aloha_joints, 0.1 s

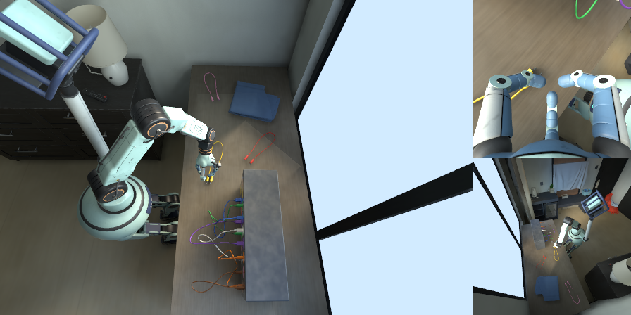R joints -23 29 113 144 -56 43, 352 47 74, -14 -52 -84, -97 -7 21, 23, tips 0 -20 133, 17 10 133, -17 10 133. Torso joints 217. Base. Camera 369 -411 1208, 13 43 -89, 98 -20 5
[-0.402, 0.507, 1.977, 2.522, -0.986, 0.754, 0.16, 0.000, -0.020, 0.133, 0.017, 0.010, 0.133, -0.017, 0.010, 0.133, 0.217, 0.000, 0.000, 0.000]

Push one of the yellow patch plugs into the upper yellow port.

[-0.453, 0.612, 1.828, 2.587, -1.092, 0.705, 0.17, 0.000, -0.019, 0.133, 0.017, 0.009, 0.133, -0.017, 0.010, 0.133, 0.217, 0.000, 0.000, 0.000]
